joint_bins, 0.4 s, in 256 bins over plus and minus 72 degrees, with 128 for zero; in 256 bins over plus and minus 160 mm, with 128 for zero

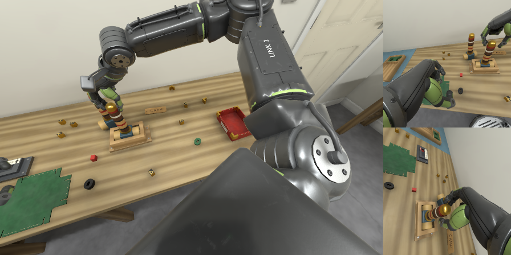R joints 113 37 -111 105 84 -49 39, 515 -75 201, 0 -1 -100, 82 57 0, 42, tips 15 18 124, 24 75 126, 6 75 125, -10 40 66, -21 39 59. L joints 92 73 -77 136 75 -65 75, 403 174 236, 0 -39 -92, -100 1 -1, 29, tips 16 -16 107, 16 -77 108, 6 -44 74, -10 -40 66, -21 -39 59. Torso joints 389. Base. Head -41 53. Camera 78 -48 549, 45 -40 -80, -66 -75 0

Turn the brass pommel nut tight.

128 128 128 128 128 128 128 85 128 132 128 127 122 127 129 125 128 128 128 128 128 128 128 128 128 128 128 128 128 128 78 128 128 128 128 128 128 128 128 128 128 128 128 128 128 128 128 128 128 128 128 128
